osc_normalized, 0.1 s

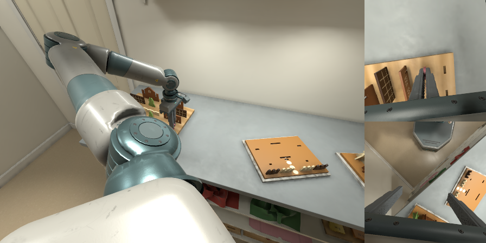R 601 -24 300, 0 0 -100, 0 100 0, 128. L 236 626 51, 0 0 -100, -74 -67 0, 5. Base. Head 69 43. Camera 84 80 604, 26 68 -68, 93 -36 0

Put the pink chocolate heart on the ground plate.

[0.000, 0.000, 0.000, 0.000, 0.000, 0.000, -1.00, 0.044, -0.048, 0.058, -0.001, 0.000, 0.014, 1.00, 0.000, 0.000, 0.000, 0.000, 0.000]
